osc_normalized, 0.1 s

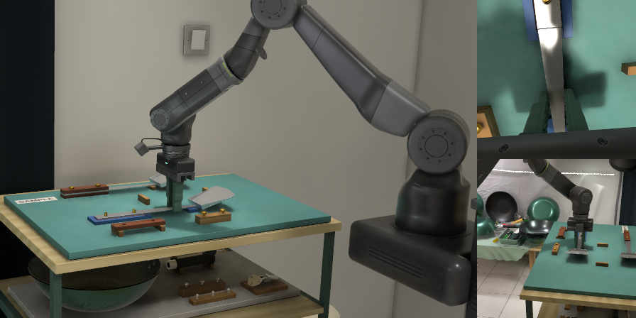R 570 329 36, 0 0 -100, 100 -1 0, 18. Base. Camera -1046 1202 565, 82 -53 -22, -53 -84 5

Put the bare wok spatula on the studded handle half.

[0.003, -0.004, -0.007, -0.002, 0.002, 0.000, 0.09, 0.000, 0.000, 0.000]
